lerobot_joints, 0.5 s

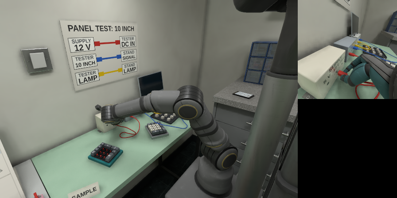R joints -63 27 -38 92 -39 62 149, 542 129 46, 60 1 -80, 1 -100 0, 1, tips 13 29 104, 13 48 105, 6 38 53. Torso joints 337. Base. Camera -71 523 481, 63 -67 -39, -73 -68 -2
{"j1.pos": -62.5, "j2.pos": 26.8, "j3.pos": -37.7, "j4.pos": 92.2, "j5.pos": -38.6, "j6.pos": 61.9, "j7.pos": 148.8, "grip.pos": 1, "thumb_x.pos": 12.9, "thumb_y.pos": 29.4, "thumb_z.pos": 103.6, "index_x.pos": 13.5, "index_y.pos": 47.5, "index_z.pos": 104.9, "middle_x.pos": 5.6, "middle_y.pos": 37.7, "middle_z.pos": 52.8, "t1.pos": 336.9, "forward.pos": 0.0, "left.pos": 0.0, "turn_left.pos": 0.0}

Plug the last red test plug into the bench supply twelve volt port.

{"j1.pos": -60.9, "j2.pos": 29.1, "j3.pos": -37.0, "j4.pos": 89.1, "j5.pos": -37.3, "j6.pos": 61.8, "j7.pos": 147.6, "grip.pos": 0, "thumb_x.pos": 17.7, "thumb_y.pos": 55.2, "thumb_z.pos": 91.0, "index_x.pos": 19.5, "index_y.pos": 20.0, "index_z.pos": 89.3, "middle_x.pos": 5.6, "middle_y.pos": 37.7, "middle_z.pos": 52.6, "t1.pos": 336.8, "forward.pos": 0.1, "left.pos": 0.0, "turn_left.pos": 0.0}
